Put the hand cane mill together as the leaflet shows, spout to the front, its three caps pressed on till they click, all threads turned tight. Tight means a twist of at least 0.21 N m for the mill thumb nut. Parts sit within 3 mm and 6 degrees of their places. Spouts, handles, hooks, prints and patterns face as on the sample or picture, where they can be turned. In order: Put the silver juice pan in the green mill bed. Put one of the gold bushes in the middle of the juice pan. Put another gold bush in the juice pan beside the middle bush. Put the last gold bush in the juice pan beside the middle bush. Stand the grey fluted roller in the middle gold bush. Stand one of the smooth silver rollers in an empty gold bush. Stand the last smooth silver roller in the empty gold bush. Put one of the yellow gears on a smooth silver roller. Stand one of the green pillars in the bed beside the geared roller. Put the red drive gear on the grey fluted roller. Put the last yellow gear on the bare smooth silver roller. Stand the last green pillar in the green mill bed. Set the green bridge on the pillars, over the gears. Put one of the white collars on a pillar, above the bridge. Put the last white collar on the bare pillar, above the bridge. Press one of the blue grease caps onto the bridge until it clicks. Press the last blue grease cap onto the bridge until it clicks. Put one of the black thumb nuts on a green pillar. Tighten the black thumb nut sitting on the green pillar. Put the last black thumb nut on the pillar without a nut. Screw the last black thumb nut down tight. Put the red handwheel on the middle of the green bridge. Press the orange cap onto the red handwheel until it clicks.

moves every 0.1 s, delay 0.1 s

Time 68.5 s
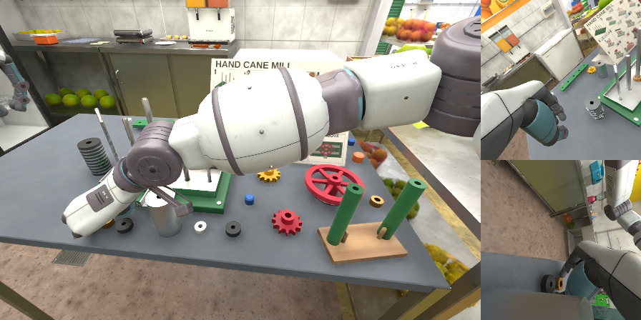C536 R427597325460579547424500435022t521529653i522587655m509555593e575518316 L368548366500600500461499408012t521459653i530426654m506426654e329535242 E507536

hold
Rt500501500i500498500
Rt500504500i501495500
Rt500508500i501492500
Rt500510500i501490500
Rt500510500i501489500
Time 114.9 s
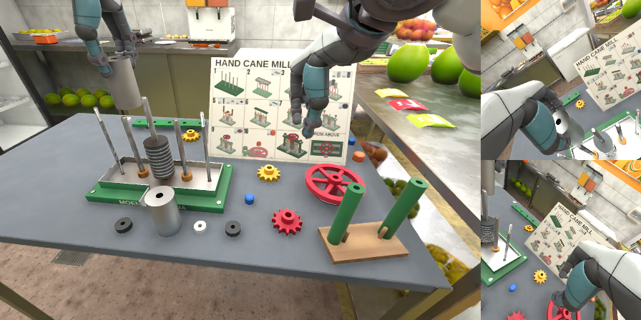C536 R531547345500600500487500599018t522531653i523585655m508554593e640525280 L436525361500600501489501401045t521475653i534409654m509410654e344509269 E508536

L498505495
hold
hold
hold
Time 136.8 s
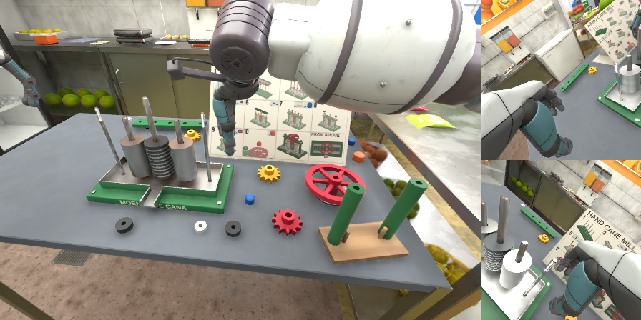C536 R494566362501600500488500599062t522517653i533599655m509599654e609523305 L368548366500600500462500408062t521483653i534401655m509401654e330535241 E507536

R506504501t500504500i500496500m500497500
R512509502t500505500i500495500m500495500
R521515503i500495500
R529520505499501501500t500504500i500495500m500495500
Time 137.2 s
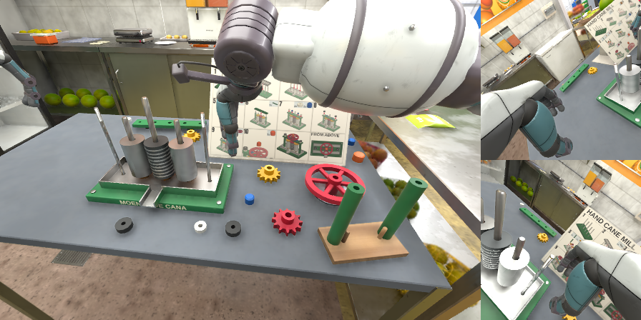C536 R497569362501600500488500599055t522520653i533596655m509596654e613525303 L368548366500600500462501408062t521483653i534401655m509401654e330535241 E507536

R535523507t500504500i500495500m500495500e527514484
R537525507500501500500t500504500e528514482
R535523506m500499500e526513482
R531521505500501500500t500511498i500494499m499495499
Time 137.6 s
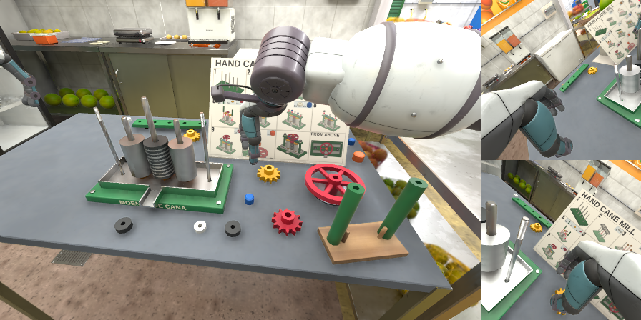C536 R512579365500600500490500599045t522525654i533590655m509590654e624532295 L368548366500600501462501408062t521483653i534401655m509401654e329535241 E507536

R522516504t500501500i500499500m499500500
R514510503500501500500
R507505501m500502501
hold
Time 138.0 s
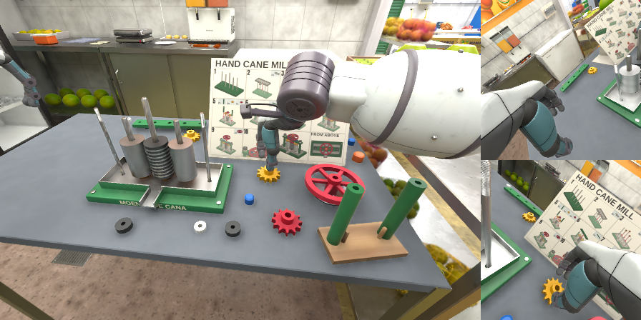C536 R521585366500600500491500600042t522527653i533589655m508590654e629535292 L368548366500600500462500408062t521483653i534401655m509401654e329535241 E508536

hold
hold
hold
R500508500500499500500t500504500i500497500m500496500
R500515500500497500500t500505499m500498499
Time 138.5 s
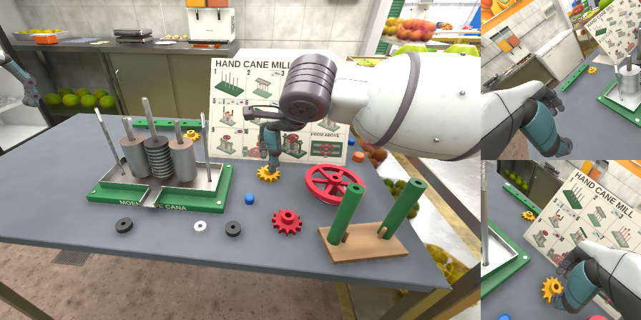C536 R521585366500600500491500600043t522526654i533589655m509590655e630536292 L368548366500600500462500408062t521483653i534401655m509401654e329535241 E508536

R500518500t501514497i500493499m500494498
R500515500t500501500i500499500m500498500e502505499
R500509500t500506499i500496499m500496499
Rt499495501i500502500m500501501
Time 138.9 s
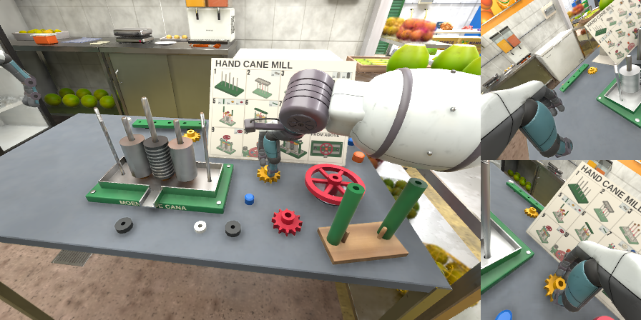C536 R521592366500600500488500599030t522534652i533584654m509585654e630538291 L368548366500600500462500408062t521483653i534401655m509401654e329535241 E508536

hold
hold
Rt500500501i500499500m500499500
Rt500504500i500495500m500495500
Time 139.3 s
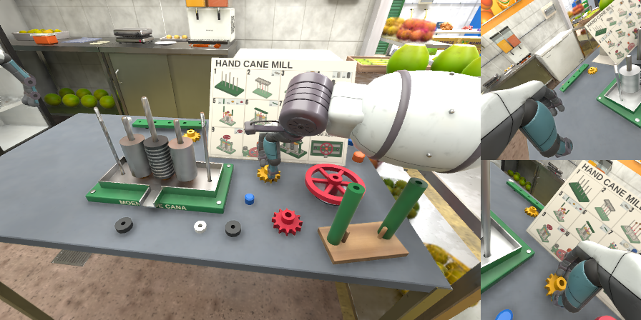C536 R521592366500600500488500599034t521531653i533585654m509586654e630539291 L368548366500600501462500408062t521483653i534401655m509401654e329535241 E508536

Rt500508500i500492500m500492500
Rt500511500i500490500m500490500
Rt500501500i500499500m501500500
Rt501503498i500500499m500499498
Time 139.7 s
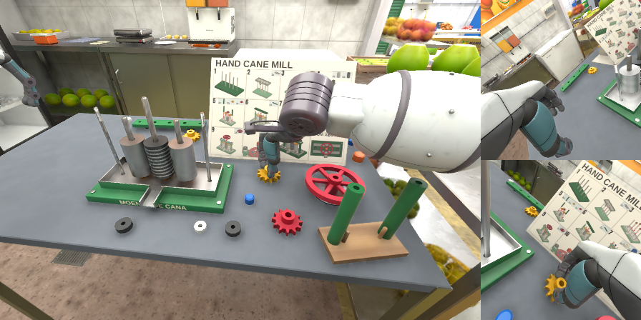C536 R521592366500600500488500599020t521538654i534578655m509579655e630538291 L368548366500600500462500408062t521483653i534401655m509401654e329535241 E507536

Rt501512495i499497498m500496497
Rt502520493i499492497m499491496
hold
Ri499491498m500490497
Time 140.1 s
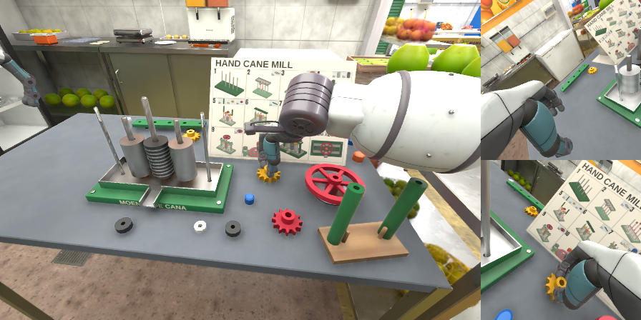C536 R521592366500600500488500599017t522541651i534578654m508579653e630539291 L368548366500600500462500408062t521483653i534401655m509401654e329535241 E507536

Rt501517495
hold
Rt501518494i498491497m499490496
R500498500
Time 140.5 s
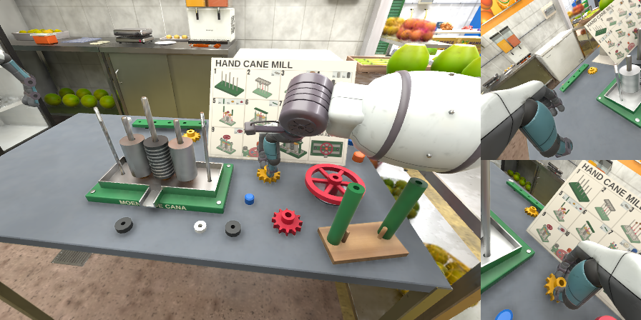C536 R521592366500600500488500599017t522540652i534577654m509578654e630539291 L368548366500600500462500408062t521483653i534401655m509401654e329535241 E507536

R500491500
R499480500
R494466499500501500500
R488455497500502500500e490476507
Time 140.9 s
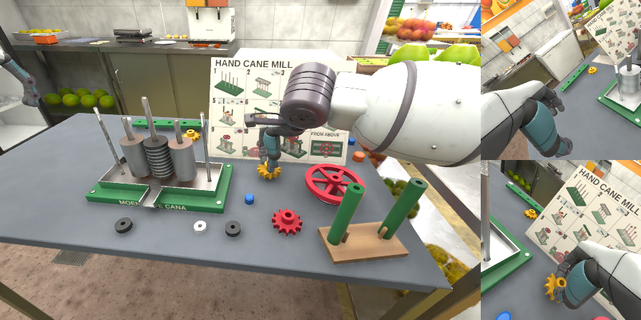C536 R520585366500600500489500599017t522541652i533577654m508578654e629535292 L368548366500600500462500408062t521483653i534401655m509401654e329535241 E507536

R484448497500503500500e486470509
R483447497500504500500e483470510
R482447497500504500500e481470510
R483448497500504499500e480468509
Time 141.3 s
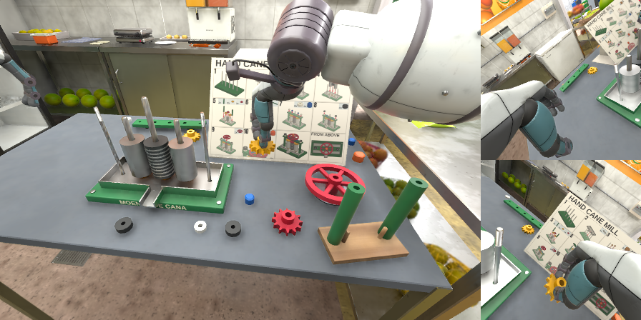C536 R513562365500600500494500600017t522541652i533577654m508578654e622523296 L368548366500600500462500408062t521483653i534401655m509401654e329535241 E507536

R482447497500504499500e478468509
R481447496500504500500t500518494e477467507
R477450495500504500500e473468508
R471456494500504500500e468471510
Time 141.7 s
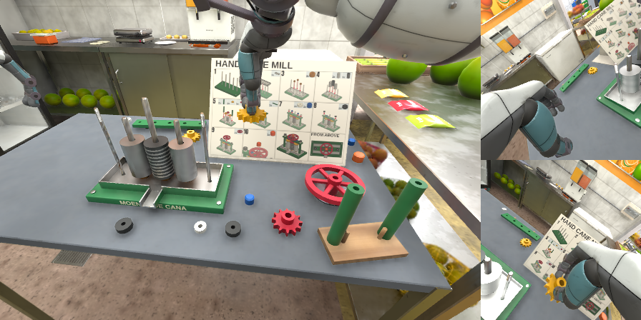C536 R505540363500600500501500600017t522541652i533577654m508578654e612509299 L368548366500600500462500408062t521483653i534401655m509401654e329535241 E507536

R460471493500504500500e463477513
R451486492500504500500e455481516
R447501491500504499500e454488517
R447507490500504500500e453492516
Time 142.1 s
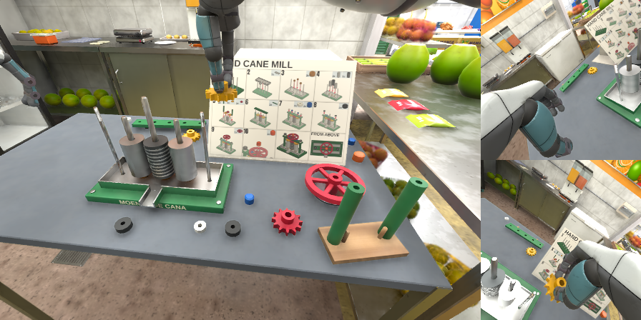C536 R485533360500600499507501600017t522541652i533577654m508578654e594501306 L368548366500600500462500408062t521483653i534401655m509401654e329535241 E508536

R450511490500503500500e456496514
R456514492501503500500e459499512
R471514495e473502508
R486514497500501500500e488506505
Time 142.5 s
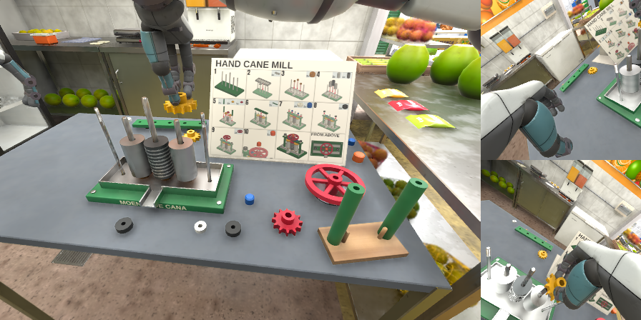C536 R467539356500600500511500599017t522541652i533577654m508578654e577500311 L368548366500600500462500408062t521483653i534401655m509401654e330535241 E508536

R497508499e496503502
hold
R500498499
hold
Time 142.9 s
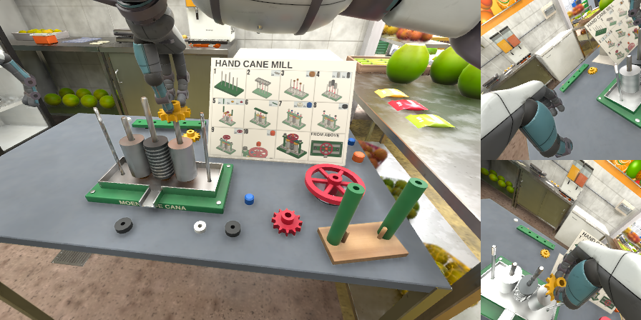C536 R465541356500600500512500599017t522541652i533577654m508578654e576501311 L368548366500600500462500408062t521483653i534401655m509401654e329535241 E508536

Rt499518494i499491497
hold
hold
hold
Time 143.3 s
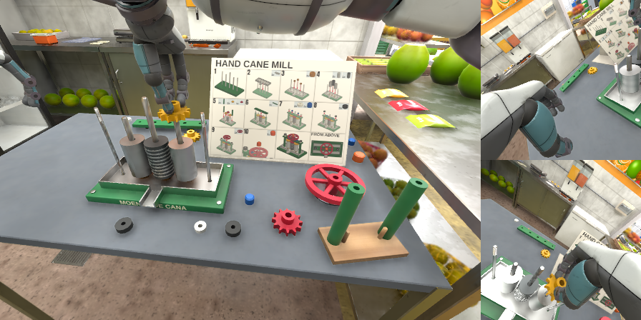C536 R465541356500600500511500599017t521541652i533577654m508578654e576501311 L368548366500600500462500408062t521483653i534401655m509401654e329535241 E507536

R500501500500498500500
R500502501500496500500
R500503501500496500500
R500503500
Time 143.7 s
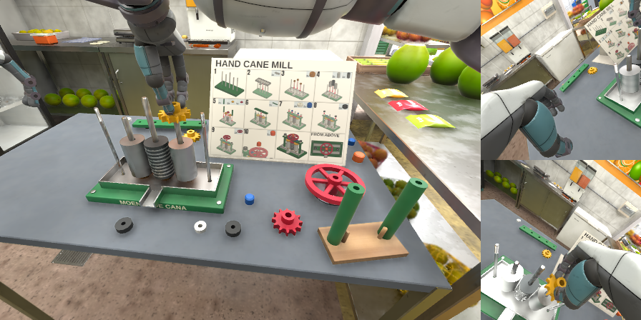C536 R465542356500600500507500600017t521541652i533577654m508578654e577502311 L368548366500600500462500408062t521483653i534401655m509401654e329535241 E507536

R500503500500499501500
R500504500
R500504500
R500503500
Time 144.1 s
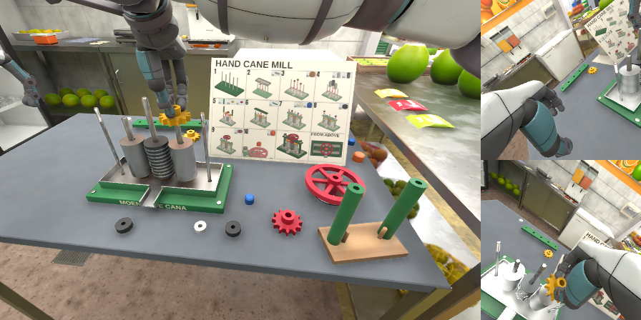C536 R465544356500600500506500600016t521541652i533577654m508578654e578504312 L368548366500600500462500408062t521483653i534401655m509401654e329535241 E507536

R500501500
hold
hold
R500505500
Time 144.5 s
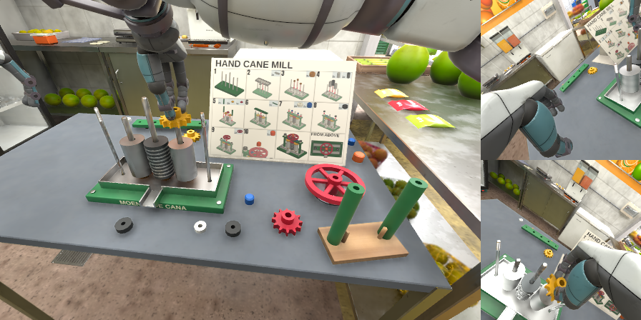C536 R465545356500600500506501600016t521541652i533577654m508578654e578504312 L368548366500600500462500408062t521483653i534401655m509401654e329535241 E507536

R500513500
R500520500
R500523500e503509502
R500521500
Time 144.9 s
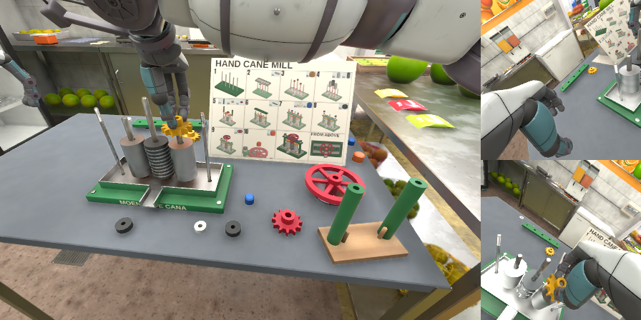C536 R465553356500600499506501600016t521541652i533576653m508578654e578508313 L368548366500600500462500408062t521483653i534401655m509401654e329535241 E508536

R500515500
R500509500t501518495
R500505500
hold
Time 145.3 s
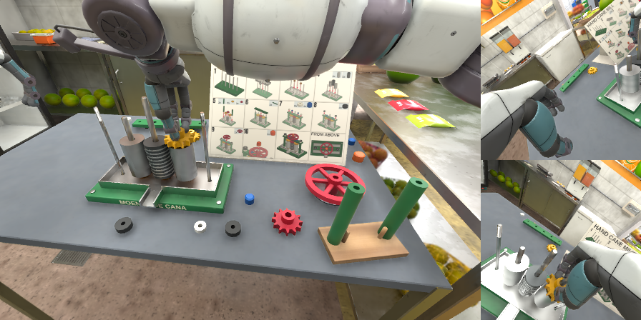C536 R465558356500600500506500600017t521540652i533576653m508578654e579510314 L368548366500600501462500408062t521483653i534401655m509401654e329535241 E507536

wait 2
R500500500t501509497i499496499m500495498
Rt500499500i500499500m500499500
R500499500i500501500m500501500
hold
Rt500500499i500501500m500501500
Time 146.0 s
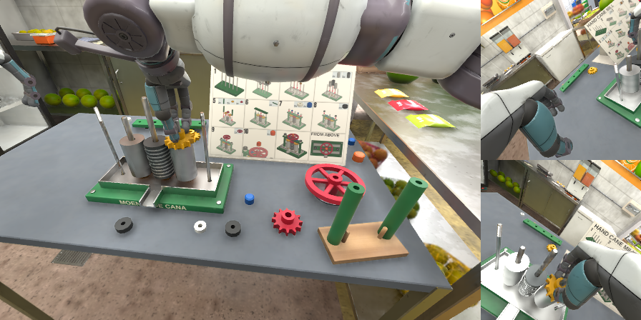C536 R465558356500600500506500600020t521538653i534578654m508579654e579511314 L368548366500600500462500408062t521483653i534401655m509401654e329535241 E507536

Rt500499500i500501500m500501500
Rt500497500i500504500m500503500
Rm500504500
hold
Rt500498500m500501500
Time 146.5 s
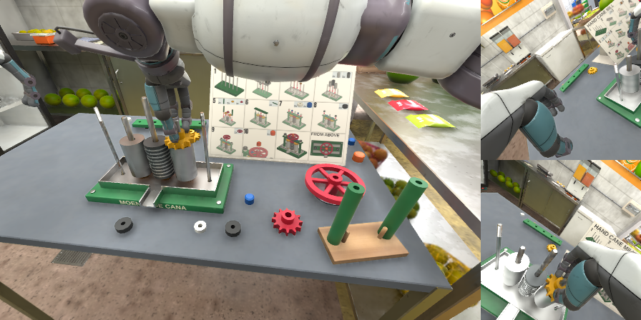C536 R465557356500600500506500600026t521536652i534581654m508583654e579511314 L368548366500600500462500408062t521483653i534401655m509401654e329535241 E507536

Rt500498500m501500500
Rt501498501i500501501
Rt501498501
hold
Ri500501500
R500496500t500497500i500504500m500503500
R500488500t500495500i500505500m500505500
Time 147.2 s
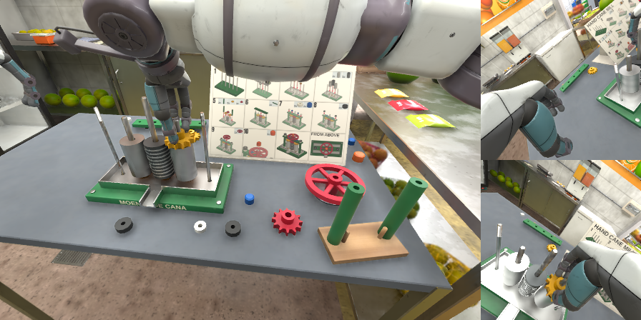C536 R465557356500600500506501600031t521532653i534583655m509583654e579510314 L368548366500600500462500408062t521483653i534401655m509401654e329535241 E507536

R507479496500497500500
R517471491501493499500e522486490
R527466486501490500500i500501500e533484485
R533465483500488500500
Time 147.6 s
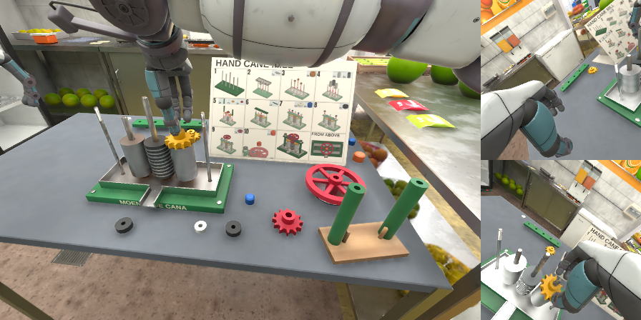C536 R470547354500600501499499600040t521528653i534588655m509588654e587505310 L368548366500600500462500408062t521483653i534401655m509401654e330535241 E507536

R535465482499487500500
R535466482499487500500
R537470481499486500500e543497478
R540474480499486500500
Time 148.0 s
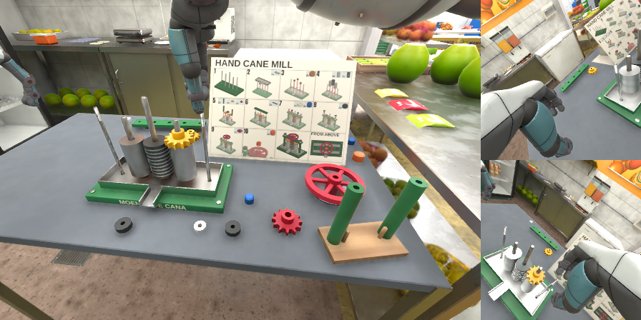C536 R485532346500600501480499598040t521528653i534588655m509588654e605503301 L368548366500600500462501408062t521483653i534401655m509401654e329534241 E508536

R543479478500486500500
R546487477499486500500
R547495477499486500500e548516469
R547502477499486499500
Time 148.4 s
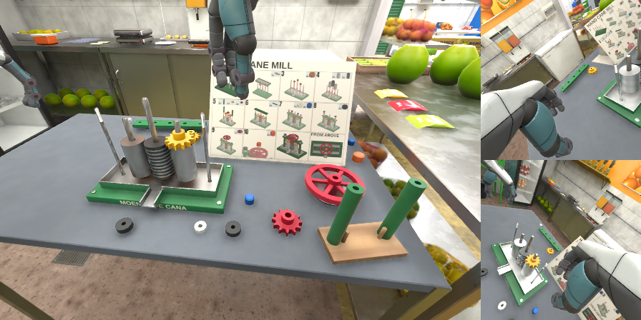C536 R504525336500600501460499592040t521528653i534588655m509588654e625508289 L368548366500600501462501408062t521483653i534401655m509401654e329535241 E507536

R545508476499486499500
R544515477499486500500
R542524479499486500500e540530462
R539531481498486500500e537531461
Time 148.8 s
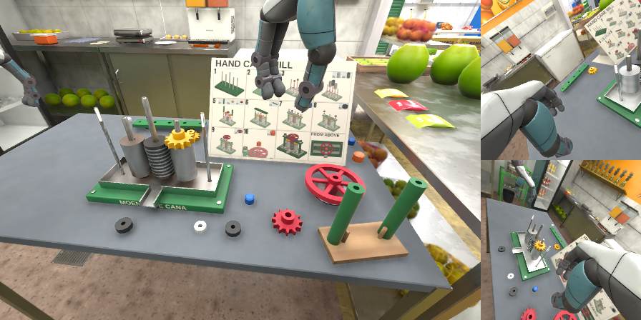C536 R523529326500600502441499581040t521528653i534588655m509588654e644520274 L368548366500600501462501408062t521483653i534401655m509401654e329535241 E507536

R536535482498487500500e533530460
R534537483499487500500
R532536484499487500500
R530535485499488499500
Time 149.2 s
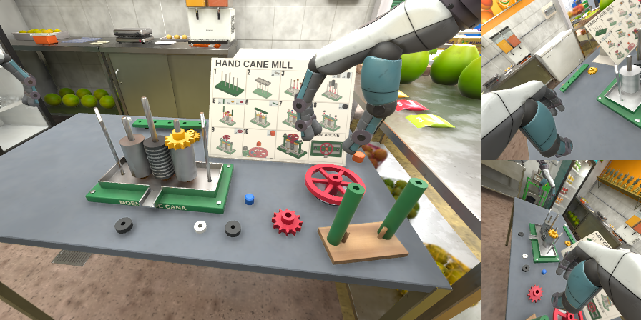C536 R538544318500600501426499568040t521528653i534588655m509588654e657533256 L368548366500600501462501408062t521483653i534401655m509401654e329535241 E507536

R524528488499490499500
R517519491499493500500
R509511495
R504504498500499500500
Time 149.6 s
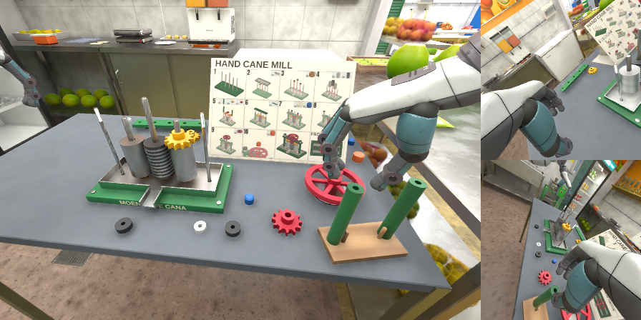C536 R548555313500600501418500557040t521528653i534588655m509588654e662539245 L368548366500600501462501408062t521483653i534401655m509401654e329535241 E508536

R500501500
hold
hold
hold
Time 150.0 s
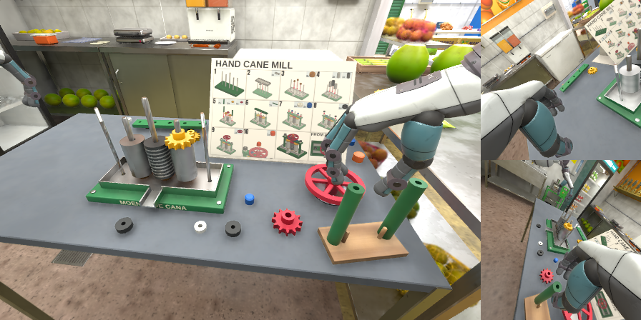C536 R548556313500600501418500557040t521528653i534588655m509588654e663539245 L368548366500600500462500408062t521483653i534401655m509401654e329535241 E507536

R501508500499500500500t500504500i500496500m500497500
R501515500i500498500m500499500
R501517500t501511498i499495499m500496499
R500515500t500501500i500498500m500498500
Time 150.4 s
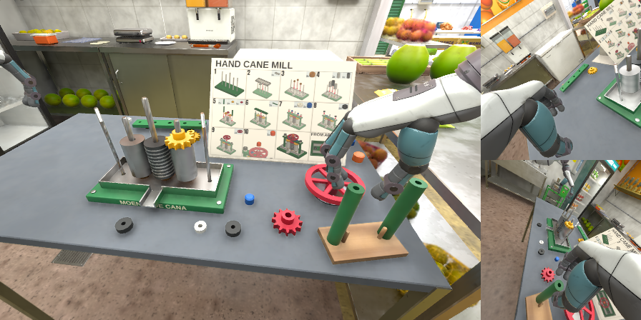C536 R548560313500600500418500557035t521531653i534586655m509587654e663541244 L368548366500600500462500408062t521483653i534401655m509401654e329535241 E507536

R500509499t500505499i500497500m500498500
Rt501510498i500494499m500495499
R500500500t500497500i500501500m500500501
Rm500501501
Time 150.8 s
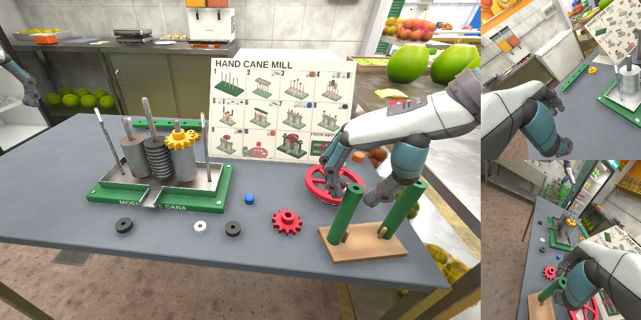C536 R548563313500600500418500557022t522540652i533581654m509583653e663542243 L368548366500600501462500408062t521483653i534401655m509401654e329535241 E507536

Rt499494502i500502501m500501501
Rt500503501i500496500m500496500
Rt500508501i500491500m500492500
Rt500511500i500489500m500490500
